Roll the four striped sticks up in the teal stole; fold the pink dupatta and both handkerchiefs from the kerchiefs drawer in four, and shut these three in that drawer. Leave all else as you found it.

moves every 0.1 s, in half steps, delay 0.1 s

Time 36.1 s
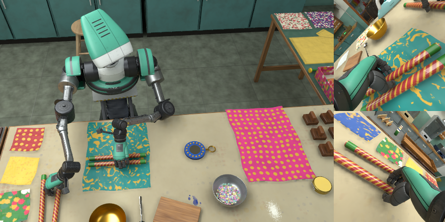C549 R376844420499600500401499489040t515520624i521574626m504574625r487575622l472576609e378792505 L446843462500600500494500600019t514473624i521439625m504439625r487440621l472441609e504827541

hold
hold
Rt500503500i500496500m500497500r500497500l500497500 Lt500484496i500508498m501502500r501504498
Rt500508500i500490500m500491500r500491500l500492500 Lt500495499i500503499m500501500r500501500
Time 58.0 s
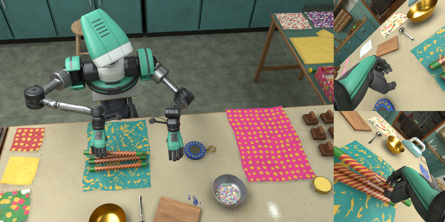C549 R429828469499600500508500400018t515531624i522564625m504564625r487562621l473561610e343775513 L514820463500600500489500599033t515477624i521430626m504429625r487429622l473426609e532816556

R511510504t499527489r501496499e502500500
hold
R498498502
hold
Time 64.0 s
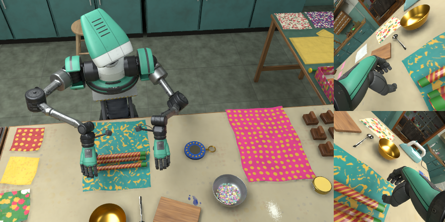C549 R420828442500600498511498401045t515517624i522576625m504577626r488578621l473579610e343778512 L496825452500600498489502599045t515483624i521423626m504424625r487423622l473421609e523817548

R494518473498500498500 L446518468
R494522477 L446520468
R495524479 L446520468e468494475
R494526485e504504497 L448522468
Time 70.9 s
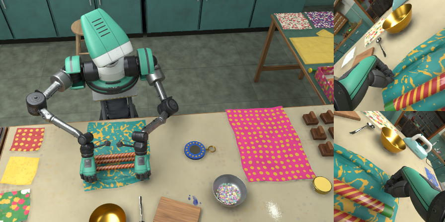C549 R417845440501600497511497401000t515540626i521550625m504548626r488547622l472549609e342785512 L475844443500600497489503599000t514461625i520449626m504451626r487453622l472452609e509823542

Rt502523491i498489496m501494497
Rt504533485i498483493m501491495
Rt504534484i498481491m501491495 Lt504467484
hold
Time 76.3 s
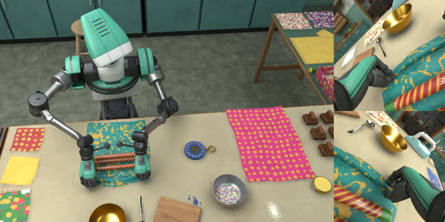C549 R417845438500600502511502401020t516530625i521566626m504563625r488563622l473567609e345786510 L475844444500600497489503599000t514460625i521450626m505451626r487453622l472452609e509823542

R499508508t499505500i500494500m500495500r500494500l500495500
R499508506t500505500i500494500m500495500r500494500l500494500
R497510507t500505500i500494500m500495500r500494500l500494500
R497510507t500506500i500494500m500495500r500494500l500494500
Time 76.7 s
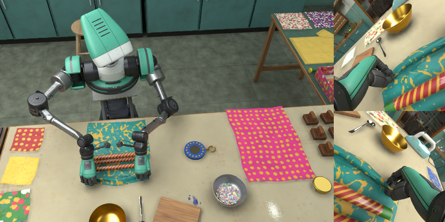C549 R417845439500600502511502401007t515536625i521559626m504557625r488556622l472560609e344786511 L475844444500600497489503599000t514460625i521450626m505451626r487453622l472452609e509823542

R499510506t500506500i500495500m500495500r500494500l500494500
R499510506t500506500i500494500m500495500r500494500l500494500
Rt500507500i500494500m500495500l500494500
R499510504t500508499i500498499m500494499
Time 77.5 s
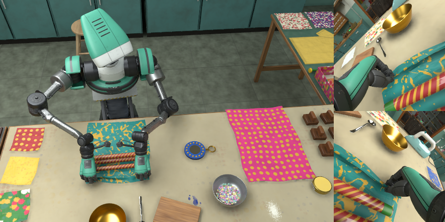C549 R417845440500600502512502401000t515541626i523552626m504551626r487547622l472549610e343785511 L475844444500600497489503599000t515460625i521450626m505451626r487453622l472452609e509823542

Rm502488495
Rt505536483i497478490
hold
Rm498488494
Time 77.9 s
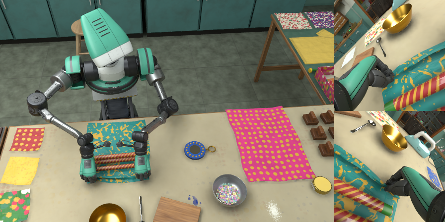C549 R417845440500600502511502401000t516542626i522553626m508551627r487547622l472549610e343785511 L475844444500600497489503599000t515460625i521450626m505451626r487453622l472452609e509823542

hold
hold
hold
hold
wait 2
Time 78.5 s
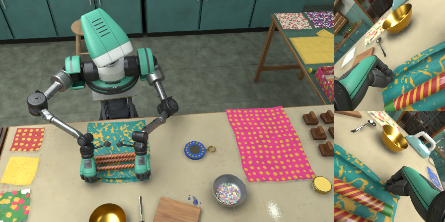C549 R417845440500600502512502401000t515542626i521553626m503549626r487547622l472549610e343785511 L475844444500600497489503599000t515460625i521450626m505451626r487453622l472452609e509823542

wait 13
R498506500 L502502500
R496500501 L501496504502500500500
R496490503498500500500 L501488506504500499500
R497480507494500499500 L500480510
R500474510494500499500 L498474514
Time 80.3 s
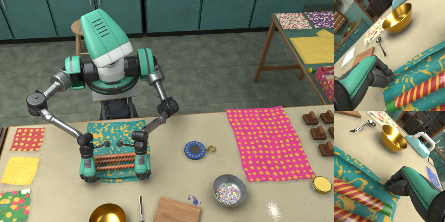C549 R417844441500600502512502401000t516542626i521553627m503549626r487547622l472549610e343785511 L475842444500600499489501599000t515460625i521450626m505451626r487453622l472452609e509822541

R500472512494500499500 L499474516
R498476514494500499500 L499476516496500501500
R497478517494500499500 L499478516492500499500
R497478519492500499500 L497480519492500499500
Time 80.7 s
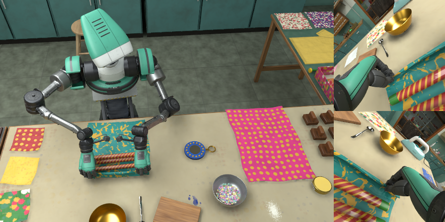C549 R416839443501600496511496401000t515542626i521553627m503549626r487547622l472549610e340783513 L474837448500600497489503599000t515460625i521450626m505451626r487453622l472452609e511822542

R498480523492500499500e487486508 L497478521492500499500
R498482523494500499500 L498482523492500499500
R498484525494500499500 L498484525494500499500
R496484525492500499500 L498484525494500499500
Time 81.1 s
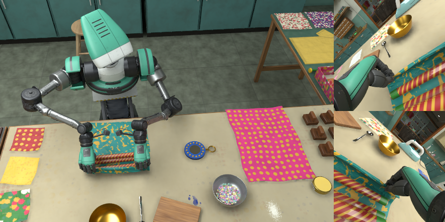C549 R416834448501600491511491401000t515542626i521553626m503549626r487547622l472549610e336781515 L474833452501600490489510599000t515460625i521450626m505451626r487453622l472452609e514824544

R496486525492500499500 L496486525492500499500e519502515
R496488527492500499500 L496488525492500499500
R498490527492500499500 L498488527491500497500
R496490527490500500500 L498490527489500498500
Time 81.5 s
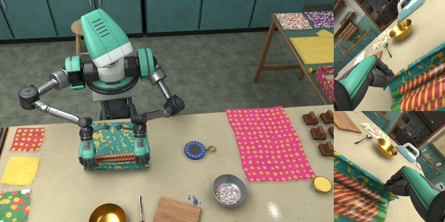C549 R415831453502599484511484402000t515542626i521553626m503549626r487547622l472549610e333780517 L473830457502599484489516598000t515460625i521450626m505451626r487453622l472452609e518824548

R496490527490500500500 L496490527490500500500
R496492529490500500500 L496490529490500500500
R496490529490500500500 L496490529489500498500
R496488527488500498500 L496490527488500498500
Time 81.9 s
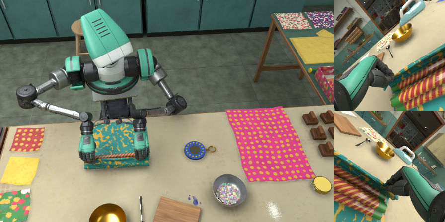C549 R415829458502597476511476404000t515542626i521553626m503549626r487547622l472549610e329780519 L473827463503597476489524596000t515460625i521450626m505451626r487453622l472452609e521827552

R496488525486500498500 L496488527486500498500
R496492529484500499500 L498490529484500499500
R497496531484500499500 L496496529484500499500
R496502529486500498500 L496500529484500499500
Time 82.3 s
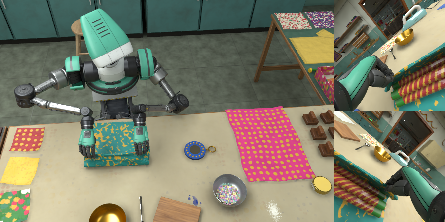C549 R414827464504594465511465407000t515542626i521553626m503549626r487547622l472549610e326781522 L472825468504594465490535593000t515460625i521450626m505451626r487453622l472452609e525829557

R496504525486500498500 L496502527486500498500
R497502521488500498500 L497502521489500498500
R498502514492500499500 L498502514492500499500
R499502508
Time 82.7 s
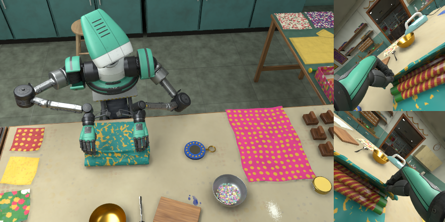C549 R414827469505589456510455411000t515542626i521553626m503549626r487547622l472549610e324783523 L472825473505590456490545589000t515460625i521450626m505450626r487453622l472452609e528832563

hold
L500500500
hold
hold
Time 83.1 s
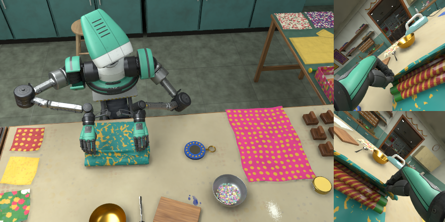C549 R414827469505589455510455411000t515542626i521553626m503549626r487547622l472549610e324783523 L471826474505589455490546588000t515460625i521450626m505450626r487453622l472452609e528832564

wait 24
R499500504 L499500504
R499504508498500500500 L499502508
R498508512 L500508514498500498500
R499510516498500498500 L499510516
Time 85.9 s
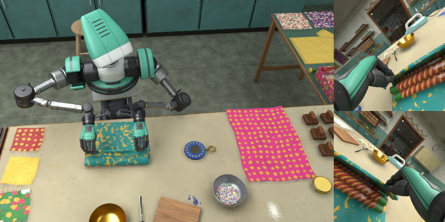C549 R414828470505589455511454412000t515542626i521553626m503549626r487547622l472549610e324784523 L471826474505589455490545589000t515460625i521449626m505450626r487453622l472452609e528832564

R499512518496500499500 L497512519496500501500
R497514519 L497514519496500501500e511502518
R497516517498502500500 L499516516
R498518514496500499500e502500498 L498518514498500498500
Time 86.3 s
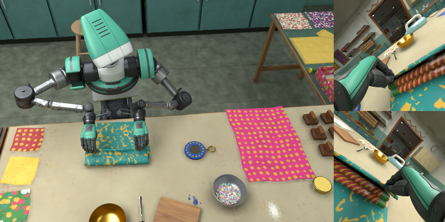C549 R413830473505588453510453413000t515542626i521553626m503549626r487547622l472549610e324785523 L471829478505588452490548587000t515460625i521449626m505450626r487453622l472452609e530834568

R498518512 L498518514
R498518511498500500500 L498518512498500500500
R499512508e508488497 L499512508498500500500
R499510506e510474496 L499510504
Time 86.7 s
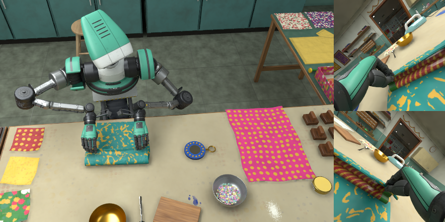C549 R413834476506587451510450414000t515542626i521553626m503549626r487547622l472549610e324786523 L471833481505587451490549586000t514460625i521449626m505450626r487453622l472452609e532835571

Re508478499
R498506500 L500506502500500500500
hold
hold
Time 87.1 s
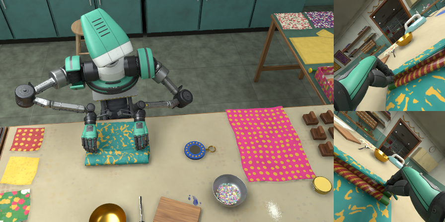C549 R413835477505587450510450414000t515542626i521553626m503549626r487547622l472549610e325782522 L471834481505587450490550586000t514460625i521449626m505450626r487453622l472452609e532835573

L500498500
R500500500
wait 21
Rt504536483i498478490 Lt505469485i498519491l500499500
R500500502t502522491i499489495m501499497r499507501l499506501 L500498502502500500500t503482491i499508496m499501497r499493501l499494501
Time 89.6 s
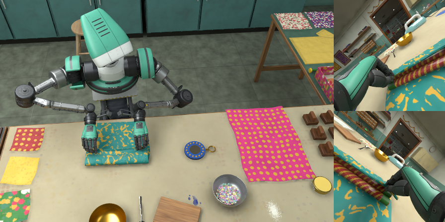C549 R413836477505587451510450414000t515542626i521553626m503549626r487547622l472549610e325782522 L471834481505587450490550586000t514459624i521450626m505450626r487453622l472452609e532835573

R499498504502500500500t500497498i500507500m500515501r499521502l498517501 L501498504t502504498i500490500m499487499r499482501l498484501
R499498506504500501500t499480500i500516500m501517500r500520500l500523500 L499496504504500501500t501519500i500481500m500481500r499479500l500479500
R499496504504500501500t500478499i499518499m501520500l501515499 L499496506506500501500t502522501i500479500m500485500r501486499
R501496504504500499500t500481500m500512499r501508498 L499496506t500516501m500489500r501491499
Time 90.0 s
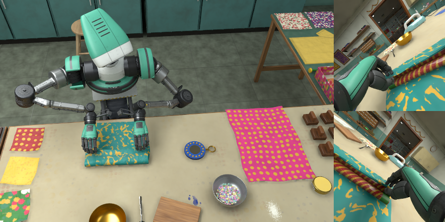C549 R413835478505588452510452413017t515533625i521564626m504564626r487567623l471568610e325782523 L471834482505588452490548587018t515469624i521436626m504435626r486434622l471433610e532834573

R499496506504500499500t500493499i500505499m500506499l501505499 L499496506504500501500i500495500r501495500l501494499
R499496506506500501500m500501500 L499496504506500501500t500501500
R499496506506500501500l501503500 L499498504r500498500
R499496504504500501500 L501498504504500499500
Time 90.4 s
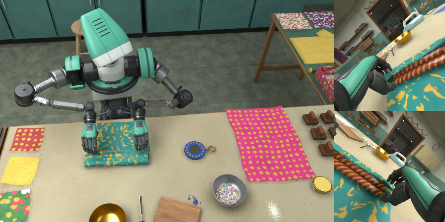C549 R413835479505590456510456411036t515521624i521572625m504573625r488572621l472575609e324781523 L470833483505590456490545589037t515479624i521428626m504428625r487428622l472425609e531834572

R501496504 L501498504504500499500
R500498502502500500500 L499498504
L500498502
hold
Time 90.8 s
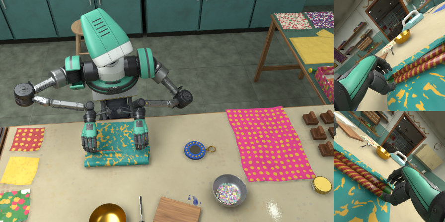C549 R412835480505591458510457410036t515521624i521572625m504573626r488573621l473575609e324781523 L470833484505590457490543590037t515479624i521428626m504428625r487427622l472425609e531834571

hold
hold
R500488498 L501488496502500502500
R499476492502500500500 L505476491
R495464483 L514464484502500500500
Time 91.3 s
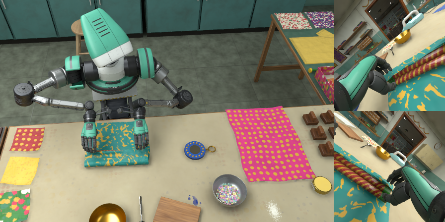C549 R412833479505591458510458410036t515521624i521572625m504573626r488573621l473575609e324781524 L471831483504591458490542590037t515479624i521428626m504428625r487427622l472425609e531833570

R494456475502500502500 L523458478502500500500
R493450467502498502500 L532454475
R492452461500496500500 L540458471
R487456456498492498500 L548464472
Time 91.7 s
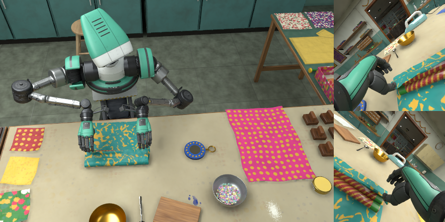C549 R411824473504591460511459409036t515521624i521572625m504573626r488573621l473575609e322778526 L476822479504591459490541591037t515479624i521428626m504428625r487427622l472425609e532830567

R484458452498490498500 L552468473
R482464452498488498500 L553476475500500500500
R485470456496488499500 L553482477
R486478464496490499500 L544488483
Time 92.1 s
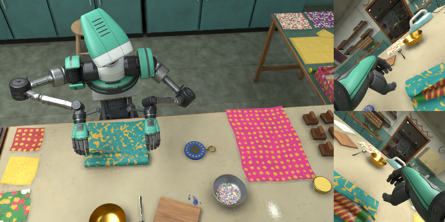C549 R408815463508591459518458411036t515521624i521572625m504573626r488573621l473575609e318778531 L487816473504591460490541591037t515479624i521428626m504428625r487427622l472425609e535826567

R490486475496492499500 L529494489
R494494487 L514498496
L504500499
hold
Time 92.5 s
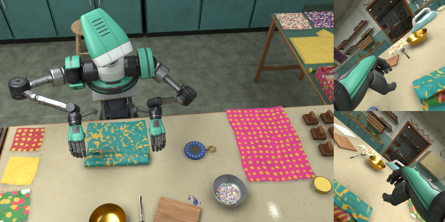C549 R406813458511590457522456413036t515521624i521572625m504573626r488573621l473575609e316779533 L493815471504591459490541591037t515479624i521428626m504428625r487427622l472425609e536824569

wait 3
R502498502
hold
R500500502
R500500502
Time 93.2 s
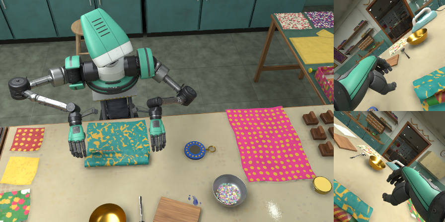C549 R406813458511590457522456413036t515521624i521572625m504573626r488573621l473575609e316778532 L493815471504591459490541591037t515479624i521428626m504428625r487427622l472425609e536824569

hold
hold
B496501498
B485503494
B469506487
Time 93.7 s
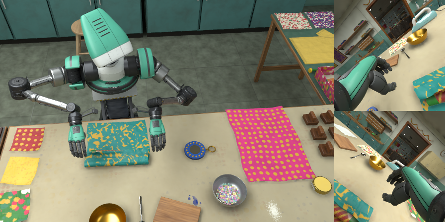C549 R406813458510590457522456413036t515521624i521572625m504573626r488573621l473575609e316779533 L492816470504591459490541591037t515479624i521428626m504428625r487427622l472425609e536824569

B456509482
B448511478
B447511478
B452510480
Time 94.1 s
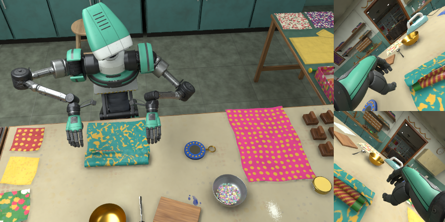C549 R398813477508590457518456412036t515521624i521572625m504573626r488573621l473575609e312778556 L485815485502591459495541591037t515479624i521428626m504428625r487427622l472425609e534824581

B462507484
B476504489
hold
hold
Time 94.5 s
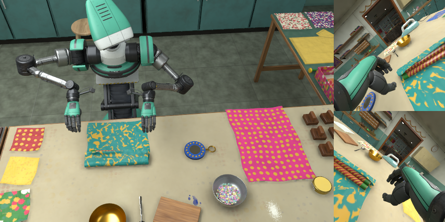C549 R392812497506590456513455411036t515521624i521572625m504573626r488573621l473575609e309779579 L479815500500591459499541591037t515479624i521428626m504428625r487427622l472425609e533824593

hold
hold
hold
hold
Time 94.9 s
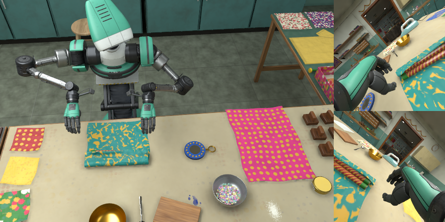C549 R392814495506590457513456411036t515521624i521572625m504573626r488573621l473575609e309779579 L479816498500591459499541591037t515479624i521428626m504428625r487427622l472425609e533824592

hold
hold
hold
hold
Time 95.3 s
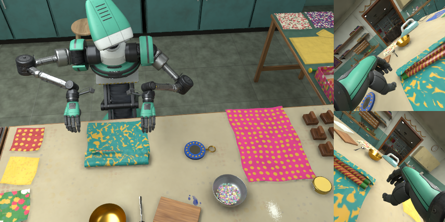C549 R392813496506590456513456411036t515521624i521572625m504573626r488573621l473575609e309779579 L479815499500591459499541591037t515479624i521428626m504428625r487427622l472425609e533824593

hold
R502500502502500498500
R509506505507500491500
R518510509513502480500
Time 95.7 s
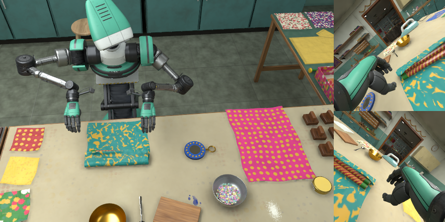C549 R392813496507590457513456411036t515521624i521572625m504573626r488573621l473575609e309779579 L479815499500591459499541591037t515479624i521428626m504428625r487427622l472425609e533824593

R527512514518502471500
R535514517525504464500e504500497
R542516522531506455500e506494497
R551512526538508447500e503496495
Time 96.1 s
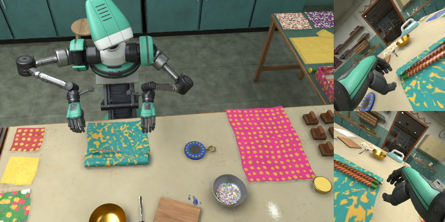C549 R398816499525592468503467406036t515521624i521572625m504573626r488573621l473575609e310779578 L479815499500591459499541591037t515479624i521428626m504428625r487427622l472425609e533824593

R555506530545512440500e503502495
R560498531550516431500e503504491
R562488531557520426500e505504491
R563476528567524423500e503500491
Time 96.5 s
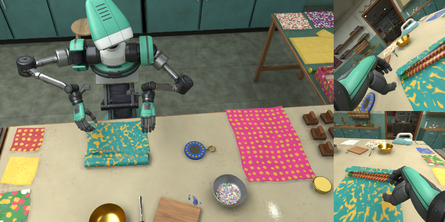C549 R412817506562578492486501401036t515521624i521572625m504573626r488573621l473575609e311779577 L479815499500591459499541591037t515479624i521428626m504428625r487427622l472425609e533824593

R560464523574530417500e507500491
R553452514582534414500e503502493
R545442503587536413500e507502491
R537438490593540412500e505504491
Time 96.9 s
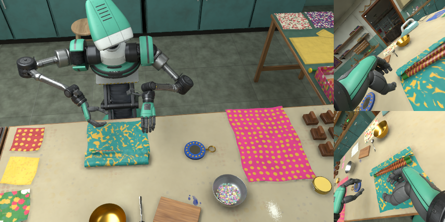C549 R426808511596527503485560422036t515521624i521572625m504573626r488573621l473575609e312779575 L479815499500591459499541591037t515479624i521428626m504428625r487427622l472425609e533824593

R524436474599542411500e505506491
R510438462605542408500e507504491
R498444450607542410500e507506491
R487456441609542410500e507504491
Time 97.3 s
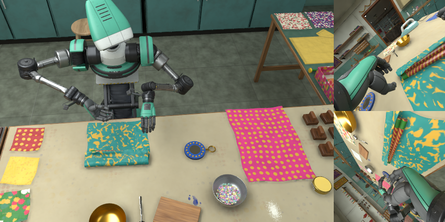C549 R432792505590469468527595482036t515521624i521572625m504573626r488573621l473575609e314780573 L479815499500591459499541591037t515479624i521428626m504428625r487427622l472425609e533824592

R477470435609540410500
R469486432609540412500
R463500435606540412500
R462512439602540413500
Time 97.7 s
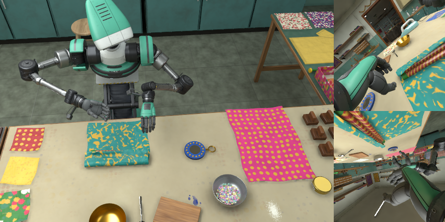C549 R426785489546470417583549528036t515521624i521572625m504573626r488573621l473575609e315781571 L479815499500591459499541591037t515479624i521428626m504428625r487427622l472425609e533824593

R461526445596538416500
R460532452590538419500e505506493
R461540460585538424500e507500493
R467542469578536429500e507502493
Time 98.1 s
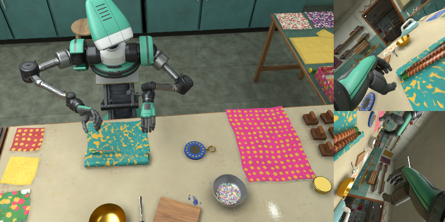C549 R415792476513520403596472507036t515521624i521572625m504573626r488573621l473575609e317782569 L479815499500591459499541591037t515479624i521428626m504428625r487427622l472425609e533824593

R470544476569536434500e503504495
R473542484562536442500e507504493
R478540489555532449500e503506495
R483536495548528456500e505502495
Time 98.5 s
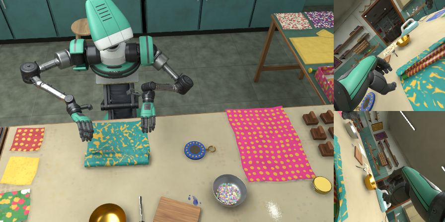C549 R408803471511562423567438459036t515521624i521572625m504573626r488573621l473575609e318783567 L479815499500591459499541591037t515479624i521428626m504428625r487427622l472425609e533824593

R485532496539526463500e505500495
R488526498530522473500
R492520501523516480500
R496510501516510485500
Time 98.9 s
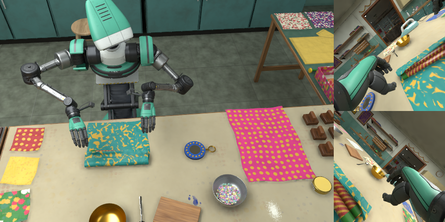C549 R405811470518579442537440430036t515521624i521572625m504573626r488573621l473575609e319783567 L479815499500591459499541591037t515479624i521428626m504428625r487427622l472425609e533824593

R498506500507506493500
hold
hold
R500498502
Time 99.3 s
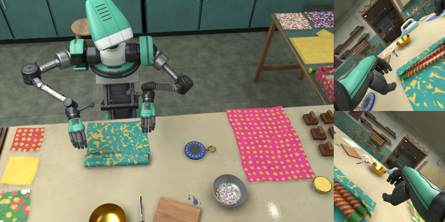C549 R405813471521582446529442424036t515521624i521572625m504573626r488573621l473575609e319784566 L479815499500591459499541591037t515479624i521428626m504428625r487427622l472425609e533824593

Rt509505501i500508501m500503501r500501500
Rt535521495i502531498m500516503r499510502l499502500
Rt550541481i504554485m499550498r498528501l496512498
Rt541557465i504552478m500567483r496556487l491531490
Rt507561456i503534479m500555476r496556478l490539481
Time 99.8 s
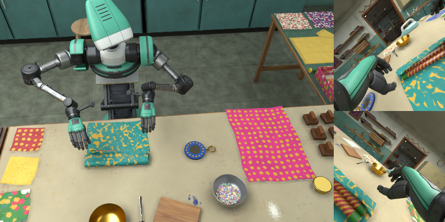C549 R405813471521582446530442424044t551541619i523605623m504595629r487586624l471579609e319784566 L479815499500591459499541591037t515479624i521428626m504428625r487427622l472425609e533824593

Rt487544467i502515488m501527482r497538477l493529482
Rt487521484i501507493m500510491r499515487l497513489
Rt493507495i501505494m500505494r500506494l498507492
Rt496502500l499505495
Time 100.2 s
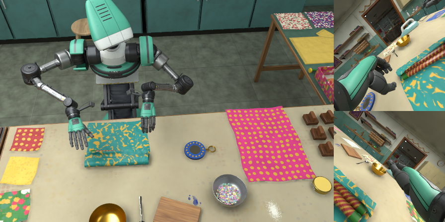C549 R405813471521582446530442424028t559602575i526640601m504650606r482642600l461618590e319784566 L479815499500591459499541591037t515479624i521428626m504428625r487427622l472425609e533824593

Rt497501500l499503497 Lt509495501i500492500m500497501
Rt501500500 Lt535479495i501474499m500484504r500491501l500498500
Rt501500500 Lt550459481i503450488m500456500r498470500l497490499
Rt499500500 Lt540443465i505445476m500439487r497451492l491470491
